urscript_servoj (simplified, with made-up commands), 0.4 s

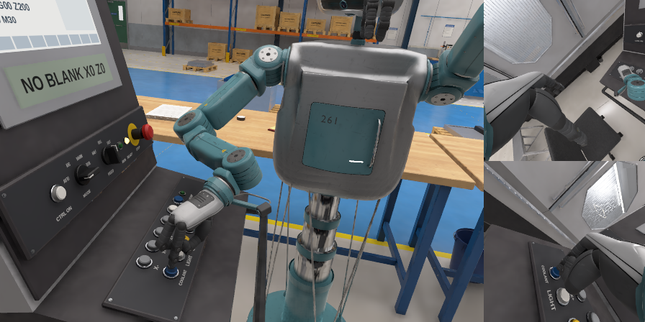R joints 48 36 -56 93 -6 -80 75, 608 -296 25, 36 -26 -90, 80 -41 44, 0, tips 21 44 80, 17 49 125, 6 44 75. L joints 138 8 -84 82 -83 98 -105, 410 -23 431, 0 0 -100, -100 0 0, 96, tips 15 12 123, 21 -106 124, 4 -106 125. Torso joints 419. Camera 1042 -100 422, -91 -18 -38, -23 97 8
right: servoj([0.8452, 0.6224, -0.9839, 1.6297, -0.1099, -1.3984, 1.3141])
right: rq_move(255)
right: set_thumb([0.021, 0.044, 0.080])
right: set_index([0.017, 0.049, 0.125])
right: set_middle([0.006, 0.044, 0.075])
left: servoj([2.4093, 0.1313, -1.4701, 1.4299, -1.4498, 1.7066, -1.8280])
left: rq_move(0)
left: set_thumb([0.015, 0.012, 0.123])
left: set_index([0.021, -0.106, 0.124])
left: set_middle([0.004, -0.106, 0.125])
set_torso([0.419])

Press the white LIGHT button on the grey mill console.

right: servoj([0.8000, 0.6893, -0.9595, 1.7983, -0.1010, -1.4919, 1.3080])
right: set_index([0.017, 0.048, 0.125])
left: servoj([2.4097, 0.1318, -1.4698, 1.4313, -1.4496, 1.7067, -1.8273])
